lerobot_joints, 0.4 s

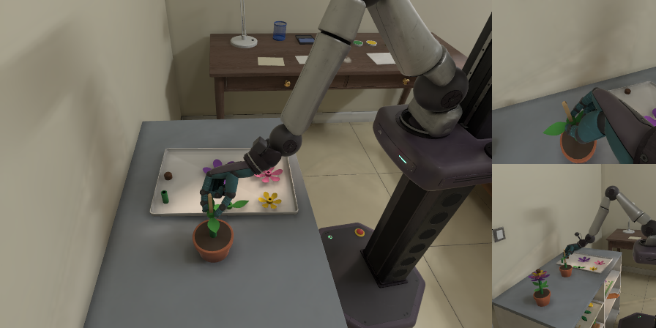R joints 7 48 17 108 6 -31 43, 649 117 955, 41 60 -69, 82 -57 0, 7, tips 15 31 125, 15 63 126, 7 44 68, -10 41 60, -22 40 54. Torso joints 745. Base. Camera 672 592 1533, -15 -72 -68, -98 19 2
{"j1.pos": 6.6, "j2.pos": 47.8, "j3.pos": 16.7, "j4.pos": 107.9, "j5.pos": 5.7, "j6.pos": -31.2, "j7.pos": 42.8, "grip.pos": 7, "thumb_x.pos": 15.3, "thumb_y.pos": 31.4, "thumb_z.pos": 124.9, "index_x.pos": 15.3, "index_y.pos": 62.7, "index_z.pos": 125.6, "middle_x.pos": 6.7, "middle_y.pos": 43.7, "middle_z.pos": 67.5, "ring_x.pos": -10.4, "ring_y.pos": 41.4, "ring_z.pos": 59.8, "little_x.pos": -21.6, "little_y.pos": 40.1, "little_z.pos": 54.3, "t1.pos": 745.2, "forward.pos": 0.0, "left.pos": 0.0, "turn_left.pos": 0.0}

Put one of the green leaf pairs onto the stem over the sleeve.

{"j1.pos": 6.7, "j2.pos": 54.3, "j3.pos": 16.5, "j4.pos": 106.2, "j5.pos": 3.8, "j6.pos": -35.9, "j7.pos": 42.8, "grip.pos": 0, "thumb_x.pos": 15.3, "thumb_y.pos": 38.3, "thumb_z.pos": 123.1, "index_x.pos": 16.2, "index_y.pos": 56.0, "index_z.pos": 123.9, "middle_x.pos": 6.6, "middle_y.pos": 43.6, "middle_z.pos": 67.3, "ring_x.pos": -10.6, "ring_y.pos": 41.6, "ring_z.pos": 59.5, "little_x.pos": -21.0, "little_y.pos": 40.3, "little_z.pos": 55.0, "t1.pos": 745.2, "forward.pos": 0.0, "left.pos": 0.0, "turn_left.pos": 0.0}
